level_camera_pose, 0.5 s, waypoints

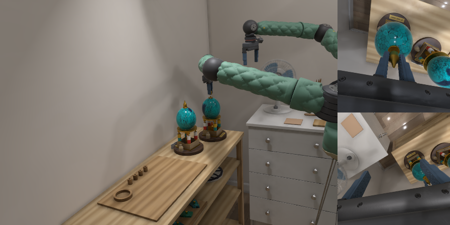R 486 315 1915, 0 100 0, -74 0 -67, 110. L 230 503 1980, 0 100 0, -47 0 -88, 21. Base. Camera 1644, -3 30 95, 100 9 0
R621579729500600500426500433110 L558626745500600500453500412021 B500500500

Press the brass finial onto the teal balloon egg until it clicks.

L558630745499600500453500412000
